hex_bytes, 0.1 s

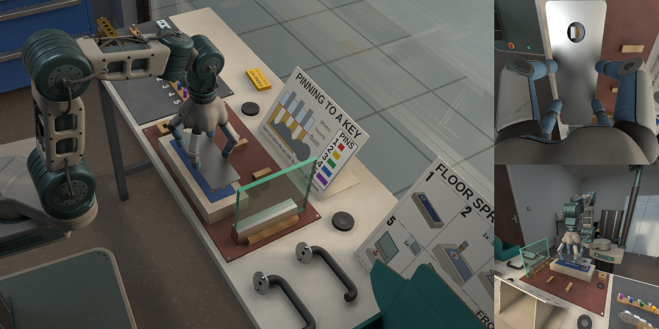R -45 872 845, 1 100 0, 97 -1 -25, 91, tips 0 -56 157, 54 0 157, 0 55 157, -55 0 157. Base. Camera 984, 5 74 67, 100 -7 0

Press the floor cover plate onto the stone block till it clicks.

7F880080980080080085580080D7FA7F38007F38007ED7F38138007F3800800800
